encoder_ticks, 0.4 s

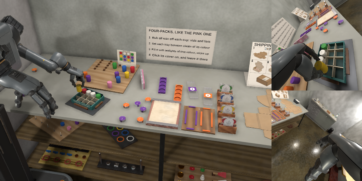R joints 37 126 -17 127 108 -58 37, 494 -341 1377, 0 0 -100, 100 0 0, 96, tips 17 -13 122, 29 106 123, 6 107 125, -18 107 121. L joints -56 38 0 127 4 -36 43, 268 421 916, -1 -1 -100, -94 -33 1, 16, tips 16 -23 124, 25 -67 125, 6 -44 63, -14 -43 56. Torso joints 829. Base. Camera 935 -901 1883, -17 79 -58, 98 19 -3
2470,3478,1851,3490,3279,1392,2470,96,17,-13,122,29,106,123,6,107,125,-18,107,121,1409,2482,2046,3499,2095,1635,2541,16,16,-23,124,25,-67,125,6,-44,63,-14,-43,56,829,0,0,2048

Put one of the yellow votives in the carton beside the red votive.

2470,3478,1851,3490,3279,1392,2470,96,17,-13,122,29,106,124,6,107,125,-18,107,121,1417,2474,2037,3484,2086,1644,2537,1,18,-34,122,24,-55,122,6,-44,63,-13,-43,56,829,0,0,2048
